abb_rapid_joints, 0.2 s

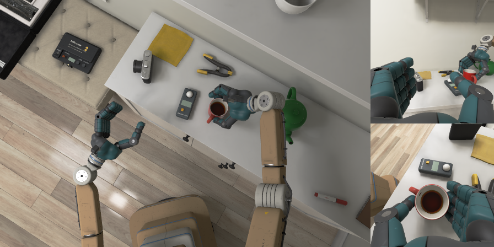R joints 38 38 50 69 -87 10, 642 -381 79, 22 54 -81, 93 -38 0, 73, tips 0 -52 180, 43 47 184, 14 47 184, -14 47 184, -43 47 184. L joints 20 -1 77 92 -44 2, 673 -10 187, 64 -76 8, -77 -64 0, 93, tips 0 61 180, 43 -58 184, 14 -58 184, -14 -58 184, -43 -58 184. Torso joints 552. Camera 439 -185 1289, 14 -3 -99, -24 -97 0
T_ROB_R: MoveAbsJ [38.1,38.5,50.4,68.7,-87.3,9.6], vmax, fine, tool0;
T_ROB_R: g_MoveTo 73.0;
T_ROB_R: Set_thumb [0.0,-52.2,180.0];
T_ROB_R: Set_index [42.7,46.6,183.6];
T_ROB_R: Set_middle [14.2,46.6,183.6];
T_ROB_R: Set_ring [-14.2,46.6,183.6];
T_ROB_R: Set_little [-42.7,46.6,183.6];
T_ROB_L: MoveAbsJ [20.1,-0.7,76.6,92.2,-43.8,1.8], vmax, fine, tool0;
T_ROB_L: g_MoveTo 92.9;
T_ROB_L: Set_thumb [0.0,60.8,180.2];
T_ROB_L: Set_index [42.7,-58.0,183.6];
T_ROB_L: Set_middle [14.2,-58.0,183.6];
T_ROB_L: Set_ring [-14.2,-58.0,183.6];
T_ROB_L: Set_little [-42.7,-58.0,183.6];
Set_torso [551.7];

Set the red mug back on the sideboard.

T_ROB_R: MoveAbsJ [38.0,38.5,50.1,68.7,-87.3,9.6], vmax, fine, tool0;
T_ROB_R: g_MoveTo 75.1;
T_ROB_R: Set_thumb [0.0,-53.1,180.0];
T_ROB_R: Set_index [42.7,48.6,183.6];
T_ROB_R: Set_middle [14.2,48.6,183.6];
T_ROB_R: Set_ring [-14.2,48.6,183.6];
T_ROB_R: Set_little [-42.7,48.6,183.6];
T_ROB_L: MoveAbsJ [20.0,-0.6,76.7,92.2,-43.8,1.9], vmax, fine, tool0;
T_ROB_L: g_MoveTo 94.0;
T_ROB_L: Set_thumb [0.0,61.8,180.2];
T_ROB_L: Set_index [42.7,-58.6,183.6];
T_ROB_L: Set_middle [14.2,-58.6,183.6];
T_ROB_L: Set_ring [-14.2,-58.6,183.6];
T_ROB_L: Set_little [-42.7,-58.6,183.6];
